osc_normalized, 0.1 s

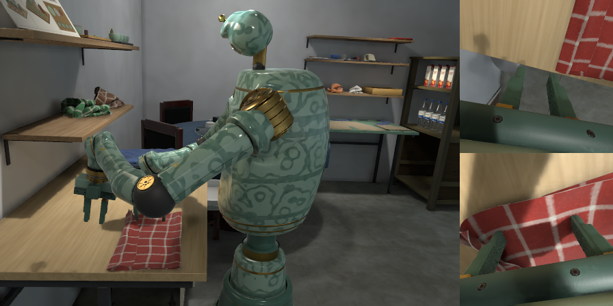R 398 -145 814, 1 2 -100, -100 1 -1, 90. L 499 139 945, 14 0 -99, -99 -1 -14, 31. Base. Camera 167 1056 1397, -4 -96 -26, -100 3 5

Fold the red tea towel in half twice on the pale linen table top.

[0.000, 0.000, 0.000, 0.000, 0.000, 0.000, -0.64, 0.000, 0.000, 0.000, 0.000, 0.000, 0.000, 0.44, 0.000, 0.000, 0.000]
